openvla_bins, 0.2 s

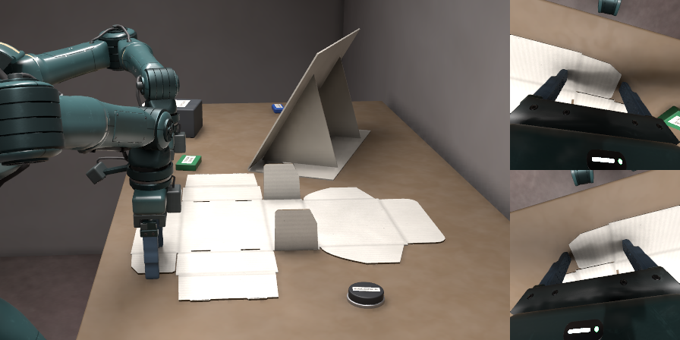R -158 133 1153, 0 93 36, -6 -36 93, 96. L -177 40 1437, 1 97 26, -7 -25 96, 96. Base. Camera 500, 0 -95 -31

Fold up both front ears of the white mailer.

127 126 134 128 128 128 221 128 130 122 128 128 128 221 128 128 128
